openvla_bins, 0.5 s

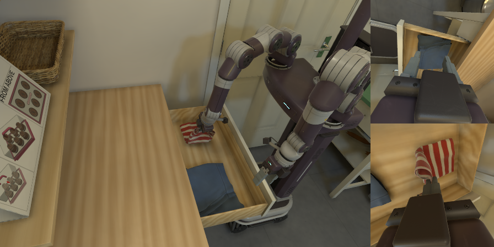R 87 26 1312, -16 35 92, -19 -93 32, 3. L 300 218 954, -36 72 59, -87 -3 -49, 59. Base. Camera 1755, 7 -69 -72

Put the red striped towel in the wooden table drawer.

130 140 129 129 126 128 7 128 128 128 128 128 128 159 128 128 128
